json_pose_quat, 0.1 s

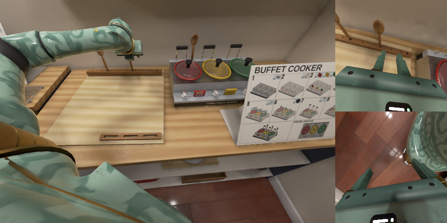R 83 -323 408, -26 0 -97, -1 100 0, 110. L 591 484 1033, 64 42 -64, 55 -84 0, 31. Base. Head 30 50. Camera 156 40 1309, 56 32 -77, 50 -87 0
{"right": {"position": [0.083, -0.323, 0.408], "rotation": [0.130, 0.005, -0.992, 0.001], "gripper": 0.110}, "left": {"position": [0.591, 0.484, 1.033], "rotation": [0.123, -0.868, -0.258, -0.407], "gripper": 0.031}, "base": [0.000, 0.000, 0.000], "head": [0.525, 0.873]}

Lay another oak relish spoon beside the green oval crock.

{"right": {"position": [0.083, -0.323, 0.407], "rotation": [0.130, 0.004, -0.991, 0.000]}, "left": {"position": [0.591, 0.483, 1.033], "rotation": [0.124, -0.868, -0.258, -0.406]}, "base": [-0.014, 0.020, 0.000]}
